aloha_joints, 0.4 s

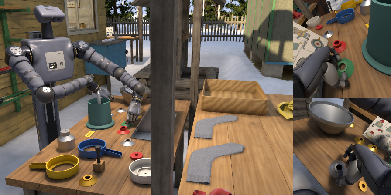R joints 55 -2 -92 101 34 -61 62, 299 242 47, -24 19 -95, 63 78 0, 27, tips 16 18 107, 16 76 108, 6 44 74, -10 40 66, -22 39 60. L joints 52 32 -55 62 90 -60 -30, 613 163 11, -22 -21 -95, -68 73 0, 27, tips 16 -18 107, 16 -76 108, 6 -43 75, -10 -40 66, -22 -39 59. Torso joints 639. Base. Camera 1705 -782 614, -67 68 -29, 72 70 -1
[0.900, 0.560, -0.955, 1.085, 1.572, -1.047, -0.529, 0.28, 0.016, -0.018, 0.107, 0.016, -0.076, 0.108, 0.006, -0.043, 0.075, -0.010, -0.040, 0.066, -0.022, -0.039, 0.059, 0.954, -0.039, -1.608, 1.755, 0.599, -1.057, 1.074, 0.28, 0.016, 0.018, 0.107, 0.016, 0.076, 0.108, 0.006, 0.044, 0.074, -0.010, 0.040, 0.066, -0.022, 0.039, 0.060, 0.639, 0.000, 0.000, 0.000]

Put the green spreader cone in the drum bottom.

[0.900, 0.560, -0.955, 1.086, 1.572, -1.047, -0.528, 0.19, 0.016, -0.023, 0.107, 0.017, -0.067, 0.108, 0.006, -0.043, 0.075, -0.010, -0.040, 0.066, -0.021, -0.039, 0.059, 0.954, -0.039, -1.608, 1.755, 0.599, -1.057, 1.074, 0.29, 0.016, 0.017, 0.107, 0.016, 0.077, 0.108, 0.006, 0.044, 0.074, -0.010, 0.040, 0.065, -0.021, 0.039, 0.059, 0.639, 0.000, 0.000, 0.000]
